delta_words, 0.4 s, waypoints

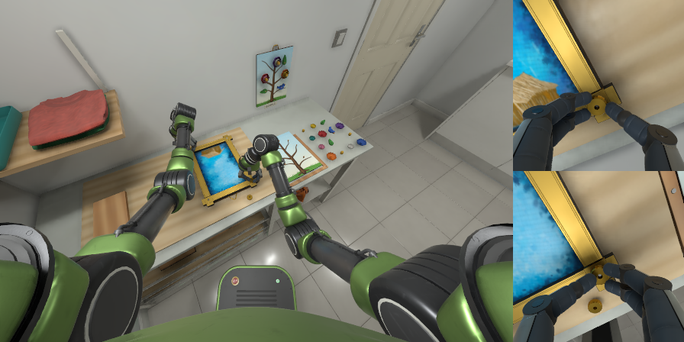R -25 681 429, 4 100 0, 100 -4 8, 8, tips 0 -11 142, 12 14 145, -12 14 145. L -363 685 621, 5 100 -1, -99 5 11, 16, tips 0 17 144, 12 -17 146, -12 -17 145. Base. Head 0 55. Camera 1538, 0 82 57, 100 0 0

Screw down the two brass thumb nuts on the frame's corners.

R left 1 down 4 away 3 cw 54 close 4t500499501i500498499m500498499 L away 3 cw 53 close 15t500497499i500502499m500502499 B500500500 E500500
